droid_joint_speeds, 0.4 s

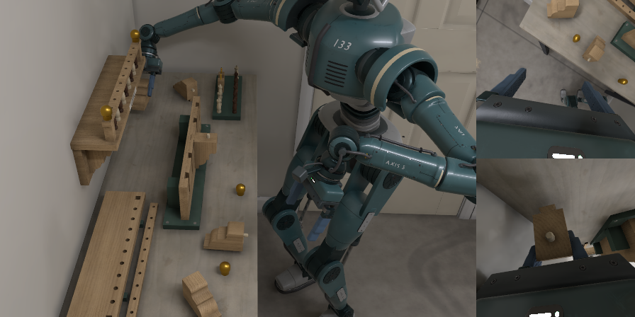R joints 45 70 -64 45 141 -69 79, 464 -549 68, 42 56 -71, -80 60 0, 44. L joints 30 80 -26 130 74 -82 34, 396 330 220, 35 -5 -93, -18 -98 -1, 110. Torso joints 438. Base. Camera 937 986 1094, -38 -67 -64, -88 48 2

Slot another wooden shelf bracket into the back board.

[-0.26, 0.53, 0.01, 1.29, 0.06, 0.70, 0.45, 0.69, 0.00, 0.00, 0.00, 0.00, 0.00, 0.00, 0.00, 0.00, 0.000, 0.000, 0.000, 0.000]
